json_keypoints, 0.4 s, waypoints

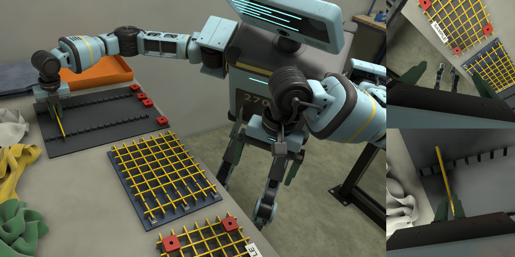R 426 -705 41, 0 -2 -100, -82 57 -1, 13. L 540 59 257, 0 0 -100, 0 -100 0, 110. Base. Camera 1065 76 730, -74 -28 -61, -42 90 10
{"right": {"points": [426.2, -702.9, 160.6, 439.5, -714.5, 40.7, 412.0, -695.6, 40.5]}, "left": {"points": [540.0, 59.0, 376.6, 540.0, -6.0, 256.6, 539.9, 124.0, 256.6]}, "base": [0.0, 0.0, 0.000]}

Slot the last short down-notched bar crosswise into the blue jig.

{"right": {"points": [426.0, -703.4, 157.5, 434.1, -711.3, 37.6, 417.3, -699.7, 37.5]}, "left": {"points": [539.8, 59.0, 376.7, 539.8, -6.0, 256.7, 539.7, 124.0, 256.7]}, "base": [0.0, -0.1, 0.000]}
